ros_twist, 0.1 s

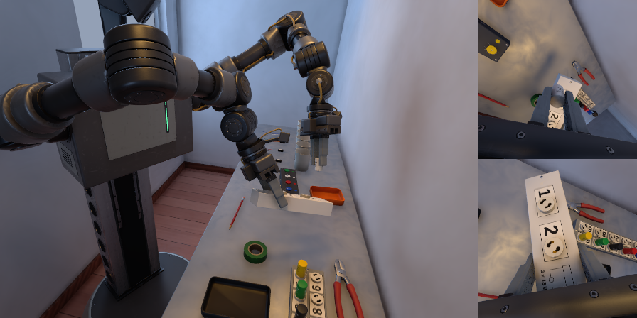R 510 134 958, 53 15 -84, 76 -51 39, 60. L 532 293 1017, 32 -31 -90, 85 -33 42, 20. Base. Camera 797 -347 1340, -59 67 -45, 74 67 5

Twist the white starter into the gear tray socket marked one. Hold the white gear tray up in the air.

right_twist: {linear: {x: 0.011, y: -0.040, z: 0.017}, angular: {x: -0.40, y: -0.01, z: 0.24}}
right_gripper: {position: 0.050}
left_twist: {linear: {x: 0.014, y: -0.202, z: -0.038}, angular: {x: -0.47, y: 0.13, z: -0.10}}
left_gripper: {position: 0.000}
cmd_vel: {linear: {x: 0.000, y: 0.000}, angular: {z: 0.00}}
